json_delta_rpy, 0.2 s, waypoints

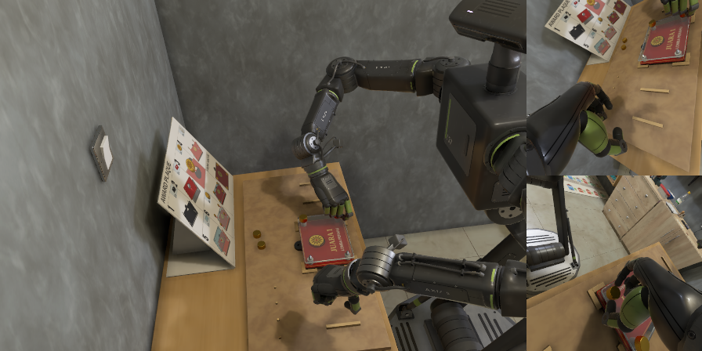R 388 -75 44, 1 1 -100, -52 86 0, 16, tips 18 25 106, 18 68 108, 7 45 63, -10 43 56, -22 42 51. L 450 295 130, 0 -1 -100, -69 73 -1, 21, tips 17 -21 107, 17 -72 108, 6 -44 74, -10 -40 67, -22 -39 60. Base. Camera 550 970 992, 2 -80 -59, -99 6 -11

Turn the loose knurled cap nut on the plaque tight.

{"right": {"position": {"x": -1.5, "y": 1.4, "z": 1.7}, "rotation": {"roll": -0.3, "pitch": 0.0, "yaw": 26.9}, "grip": 0.18, "thumb": {"thumb_x": -1.0, "thumb_y": -0.6, "thumb_z": 0.1}, "index": {"index_x": -0.5, "index_y": 1.6, "index_z": 0.3}, "middle": {"middle_x": 0.0, "middle_y": -1.5, "middle_z": 6.0}, "ring": {"ring_x": 0.0, "ring_y": -1.5, "ring_z": 4.0}, "little": {"little_x": 0.5, "little_y": -1.0, "little_z": 4.0}}, "left": {"position": {"x": 0.1, "y": 0.2, "z": -0.1}, "grip": 0.23, "thumb": {"thumb_x": 0.5, "thumb_y": -0.1, "thumb_z": -0.2}, "middle": {"middle_x": 0.0, "middle_y": 0.0, "middle_z": 0.1}, "ring": {"ring_x": 0.0, "ring_y": -0.1, "ring_z": 0.2}, "little": {"little_x": 0.4, "little_y": 0.0, "little_z": 0.3}}, "base": {"forward": 0.0, "left": -0.2, "turn_left": 0.0}}
